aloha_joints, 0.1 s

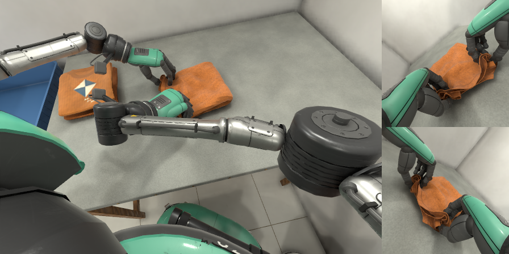R joints 77 -23 -97 82 20 -115 114, 396 216 819, 27 -5 -96, 91 -30 27, 8, tips 16 37 124, 21 59 125, 4 61 125, -13 56 122, -27 58 110. L joints 41 82 -44 99 132 -49 -69, 494 306 818, 8 -26 -96, -48 84 -26, 10, tips 16 -35 124, 21 -60 125, 4 -61 125, -13 -56 122, -28 -58 109. Torso joints 188. Base. Head 24 49. Camera 166 32 1217, 43 27 -86, 40 -91 -8
[0.722, 1.428, -0.775, 1.734, 2.296, -0.862, -1.213, 0.11, 0.016, -0.035, 0.124, 0.021, -0.060, 0.125, 0.004, -0.061, 0.125, -0.013, -0.056, 0.122, -0.028, -0.058, 0.109, 1.352, -0.403, -1.697, 1.432, 0.348, -2.010, 1.997, 0.09, 0.016, 0.037, 0.124, 0.021, 0.059, 0.125, 0.004, 0.061, 0.125, -0.013, 0.056, 0.122, -0.027, 0.058, 0.110, 0.188, 0.000, 0.000, 0.000, 0.422, 0.851]

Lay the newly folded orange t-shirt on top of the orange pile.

[0.723, 1.423, -0.777, 1.729, 2.292, -0.865, -1.212, 0.09, 0.015, -0.037, 0.124, 0.021, -0.058, 0.124, 0.004, -0.060, 0.124, -0.013, -0.056, 0.122, -0.028, -0.058, 0.109, 1.349, -0.402, -1.698, 1.429, 0.350, -2.005, 1.997, 0.11, 0.015, 0.034, 0.124, 0.020, 0.059, 0.125, 0.004, 0.060, 0.125, -0.013, 0.055, 0.122, -0.027, 0.057, 0.110, 0.188, 0.000, 0.000, 0.000, 0.421, 0.851]
